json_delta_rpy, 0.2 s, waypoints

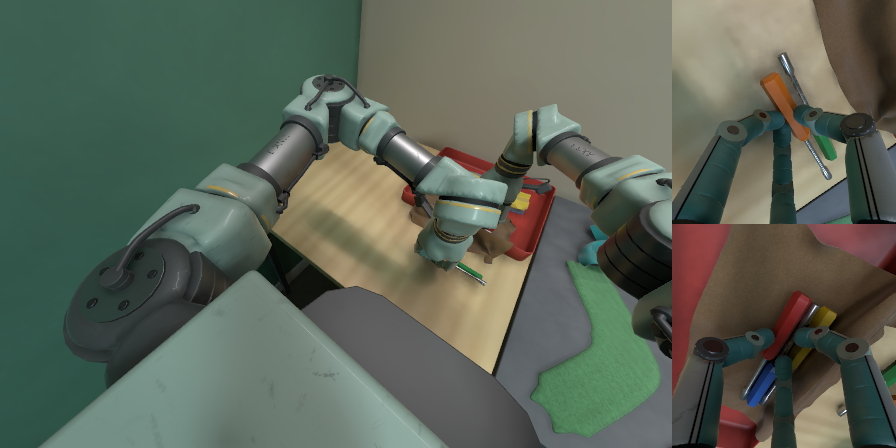R 627 13 31, -2 -2 -100, -100 4 2, 24, tips 0 -19 146, 17 10 147, -18 10 146. L 441 51 37, 30 0 -95, 95 0 30, 7, tips 0 19 146, 6 -5 147, -6 -6 146. Base. Camera 86 50 482, 49 41 -77, 64 -77 0

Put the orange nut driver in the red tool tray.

{"right": {"position": {"x": -0.2, "y": 0.1, "z": 2.3}, "rotation": {"roll": 0.0, "pitch": -0.7, "yaw": 0.4}, "grip": 0.22, "thumb": {"thumb_x": 0.0, "thumb_y": -5.0, "thumb_z": 0.0}, "index": {"index_x": 4.0, "index_y": 2.0, "index_z": 0.0}, "middle": {"middle_x": -2.6, "middle_y": 2.0, "middle_z": 0.0}}, "left": {"position": {"x": 0.0, "y": 1.0, "z": 1.9}, "rotation": {"roll": -0.3, "pitch": -0.6, "yaw": 0.5}, "grip": 0.03, "thumb": {"thumb_x": 0.0, "thumb_y": -11.9, "thumb_z": -5.7}, "index": {"index_x": -15.0, "index_y": 11.3, "index_z": -12.0}, "middle": {"middle_x": 14.7, "middle_y": 11.1, "middle_z": -11.5}}}
